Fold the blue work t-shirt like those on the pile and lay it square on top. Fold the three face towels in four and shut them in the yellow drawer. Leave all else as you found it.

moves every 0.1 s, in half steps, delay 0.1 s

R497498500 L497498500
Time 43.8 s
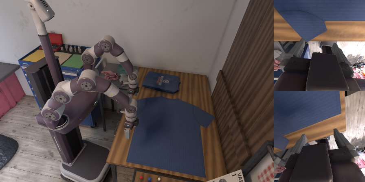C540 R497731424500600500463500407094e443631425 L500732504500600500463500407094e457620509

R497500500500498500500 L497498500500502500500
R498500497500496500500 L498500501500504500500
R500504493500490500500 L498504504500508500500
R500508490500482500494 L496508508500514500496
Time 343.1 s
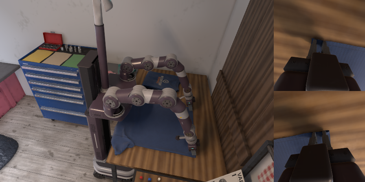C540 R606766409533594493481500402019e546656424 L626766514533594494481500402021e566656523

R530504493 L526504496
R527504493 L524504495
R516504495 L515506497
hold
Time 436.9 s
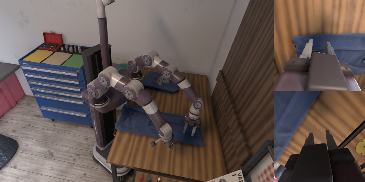C540 R559745410525595519559500420043e501645426 L598746435487594468408500539045e559657490

B516487561
B518485567
B518485571
B518486571
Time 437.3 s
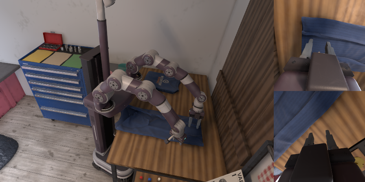C540 R578746420521595523573500432043e518645426 L611747452493594466402500522045e563657500

B518486567
B516487560
B513489550
B510492539
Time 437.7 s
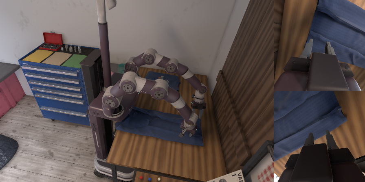C540 R596746436516595527586501448043e535645429 L622747474500594465400500501045e565656511

B506495526
B503497511
hold
hold
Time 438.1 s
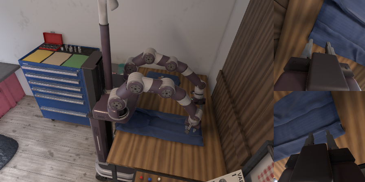C540 R602746443513595528590500456043e542645432 L625747484503594465400500493045e565656515

hold
hold
R505498496 L500498500
R512500489498500501500 L502498499503500500500
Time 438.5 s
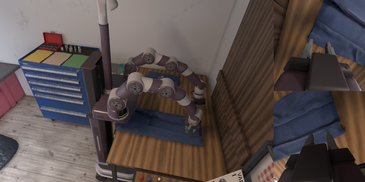C540 R602746443514595528590500456043e542645431 L625747484503594466400500493045e565656515

R523502481496500501500e508512497 L503500498506500501500e510502490
R533506474494500502500 L506506495507500500500e510506490
R544514468492500503500 L509512496512500499500e513516483
R547522466491498504500 L509518496513500501500
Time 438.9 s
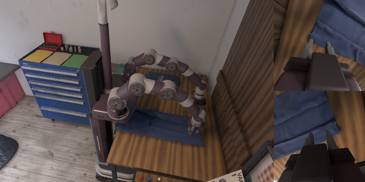C540 R607746439512596526590500456043e546649430 L626747483502595469400500493045e566657514

R542526469490498503500 L509524496513500501500
R534532475490500503503 L506530498513500501500e515530479
R523536484491500501500e524550500 L504534499512500499500e513530483
R513540491493500500500e520542500 L503536500509500499500e512534486
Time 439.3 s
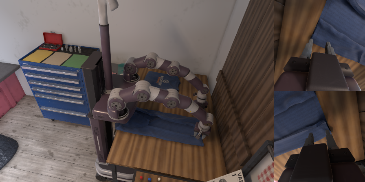C540 R617753432508598519590501456045e552662428 L628753482501598478400500493045e569662510

R506540498e508524501 L501536502e507540492
R503536500e508514501 L500536500e503542498
R501524502500500500500 L498526501
R498516501 L497514500
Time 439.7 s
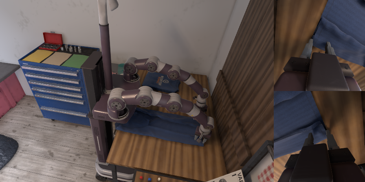C540 R619762431508598516590500456046e556668429 L629762482501598482400500493045e570670508

Re496522501 L497504500
hold
R498496501499500498497
hold
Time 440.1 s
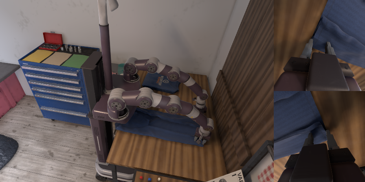C540 R619764431508598516590500456046e556672429 L629764482501598482400500493045e570672508

R497500500500500500500 L498498501
hold
hold
hold
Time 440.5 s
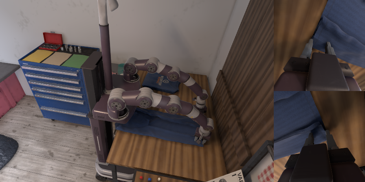C540 R620764431508598516590500456043e556672429 L629764482501598482400500493045e570672508

R494498502500500500503 L494500499
R492502503 L493502498
R494504502 L493504498
R496504501500500500497 L494504499
R497504502 L496504498
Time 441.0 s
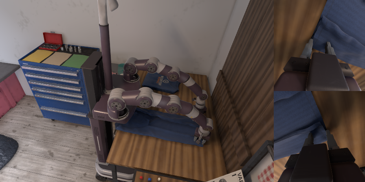C540 R619765431508598516590500456046e556672429 L629765482502598482400500493045e570672508

R497504502 L497504500
R498504501 L497504500
R498504501 L497506500
L497506500
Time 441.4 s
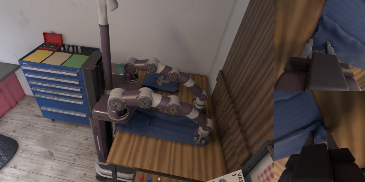C540 R619766431508598516590500456043e556673429 L629766482502598482400500493045e570673508

R497504502500500500503
hold
hold
R496504501500500500493 L496506498500500500494
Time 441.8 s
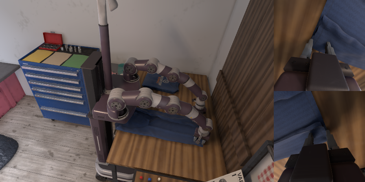C540 R619766432508599515590500456045e556673429 L629766482501598482400500493045e570674508

R494504502 L494506499
R492504503501500502490 L492504499500498500491
R492506503 L490506500
R492506503500500500495 L490506500500500500495
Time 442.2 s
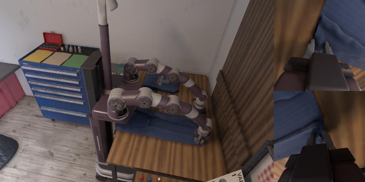C540 R619766432508599515590500456032e556673429 L628766481501598482400500493033e570673508

R489504505 L490504500
R491504504501500502494 L490506500500500500494
R490504503 L488506501
R490506503501500502494 L490506500500500500495
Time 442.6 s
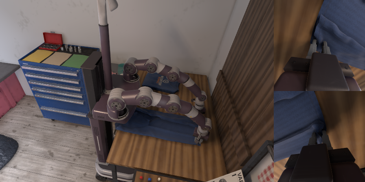C540 R618766432508599515590499456022e555671430 L627766481501598482400500493022e570672507

R490506503 L490504500
R490506503500500500494 L490506500500500500493
R490504503 L488506501
R490506503501500502495 L488506501501500502496
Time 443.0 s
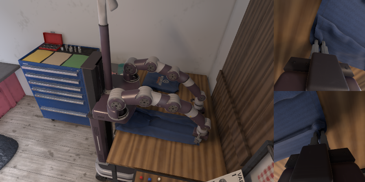C540 R617766433508598515590499456012e555670430 L626766481502598482400501493011e570670507

R490506503 L488506501
R490506503 L490506500
R490506503 L488506501
R490504503
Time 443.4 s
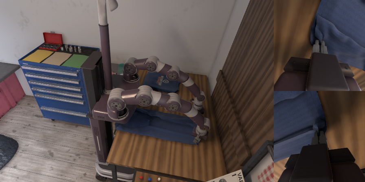C540 R616766433508598516590499456007e555669430 L625766481502599483400500493007e569669507

L491506501
R494506502
hold
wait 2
R496498501 L494498502
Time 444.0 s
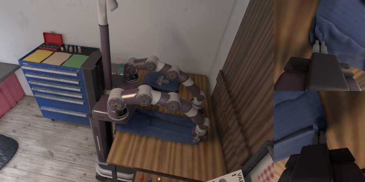C540 R615766434508598516590500456007e555668430 L624766481502599483400500493007e569669507

R493488500498498501500 L494490502500502500500
R493470500498496501500 L492470503500504500500
R491452501498494501500 L491450504501506502500
R486434501498492501500 L489432505503508500500
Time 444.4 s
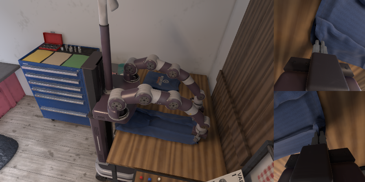C540 R614762434507599515591500458007e554665430 L623762481501599483400500495006e569665507

R483420500497488502500 L485420506504512499500
R480414503494486502500 L478416506507514500500
R475416506494484502500 L473416507507516500500
R469420508494484502500 L470420510506516501500
